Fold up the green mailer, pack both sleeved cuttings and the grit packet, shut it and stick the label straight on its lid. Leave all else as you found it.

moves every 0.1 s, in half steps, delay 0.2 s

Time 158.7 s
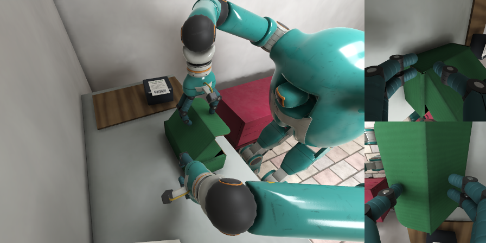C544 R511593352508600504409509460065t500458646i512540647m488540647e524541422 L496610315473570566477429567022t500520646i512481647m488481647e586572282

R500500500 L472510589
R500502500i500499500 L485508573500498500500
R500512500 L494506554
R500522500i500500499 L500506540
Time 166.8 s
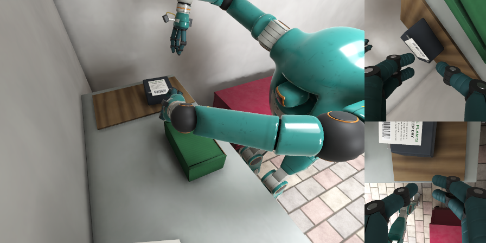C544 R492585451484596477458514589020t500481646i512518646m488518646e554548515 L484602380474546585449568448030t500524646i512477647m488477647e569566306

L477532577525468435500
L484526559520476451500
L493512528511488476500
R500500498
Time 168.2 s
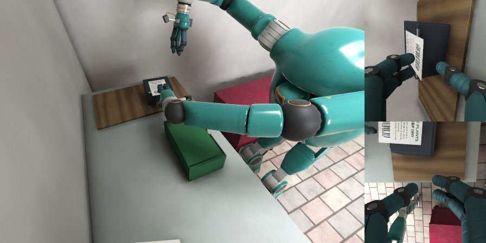C544 R493585451484596478458514589020t500481646i512518646m488518646e554548515 L478611400474540588512591461030t500524646i512477647m488477647e562573324

R500502500 L480506541
L489502528
L497500514
hold
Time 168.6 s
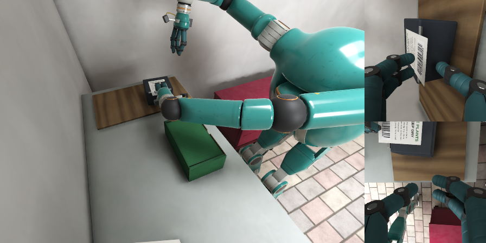C544 R493585451484596478458514590020t500481646i512518646m488518646e554548515 L474612406474540588512591461030t500524646i512477647m488477647e560576335

hold
Lt500495500i500504500m500504500
Lt500494500i500505500m500505500
Lt500494500i500505500m500505500
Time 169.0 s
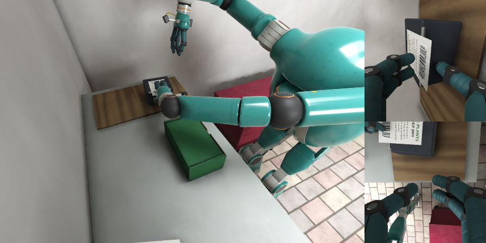C544 R493585451484596478458514589020t500481646i512518646m488518646e554548515 L474612408474540588512591461030t500524646i512477647m488477647e560576337

Lt500494500i500505500m500505500
Lt500494500i500505500m500505500
Lt500494500i500505500m500505500
Lt500494500i500505500m500505500
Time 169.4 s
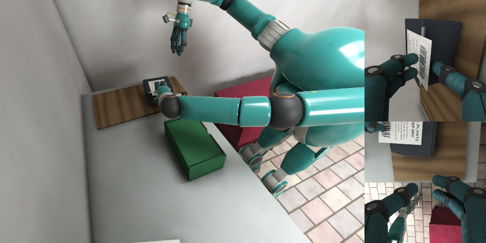C544 R493585451484596478458514589020t500481646i512518646m488518646e554548515 L474612408474540588512591461018t500518646i512482647m488482647e560576337

Lt500494500i500505500m500505500
Lt500494500i500505500m500505500
Lt500495500i500505500m500505500
Li500505500m500505500
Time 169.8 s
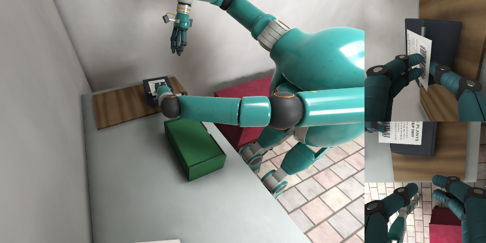C544 R493585451484596478458514590020t500481646i512518646m488518646e554548515 L474612408474540588512591461006t500511646i512488647m488487647e560576337

Lt500498499i500502499m500501499
Lt500494497i500504498m500503498
L500496500t500490495i500506497m500506497
L500492498t500489494i500508496m500508496
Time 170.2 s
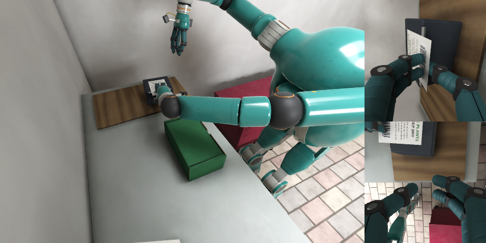C544 R493585451484596478458514590020t500481646i512518646m488518646e554548515 L474612408474540588512592461000t500507646i512491647m488491647e560576337

L500486496t500490495
L500482494i500509496m500508496
L502474488m500508497
L503466484
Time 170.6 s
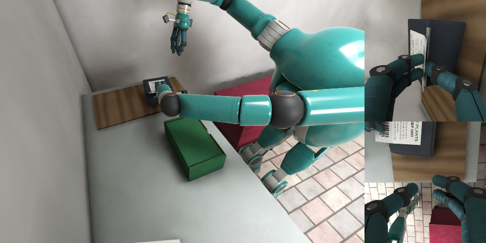C544 R493585451484596478458514590020t500481646i512518646m488518646e554548515 L474610408474540588512592461000t500505645i512492646m488491646e560575336

L505456482
L505450482
L507450478
L507450476500500500500
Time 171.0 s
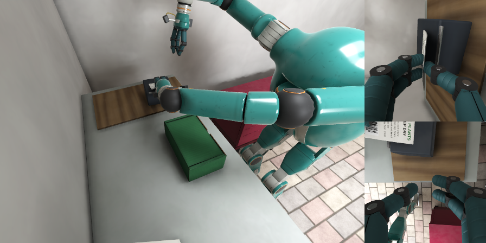C544 R493585451484596478458514589020t500481646i512518646m488518646e554548515 L475601404474540588512591461000t500504644i512492646m488491646e561570332

L507454474
L509460476
L505476484
hold
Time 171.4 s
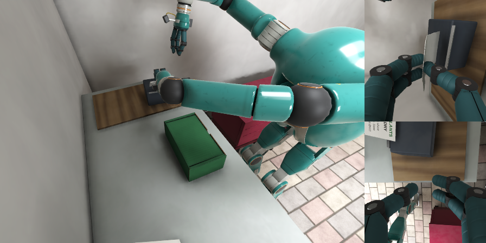C544 R493585451484596478458514589020t500481646i512518646m488518646e554548515 L476591399473540588512591461000t500504644i512492646m488491646e562563325

hold
hold
L510500488500486500500
L521500477500472500500
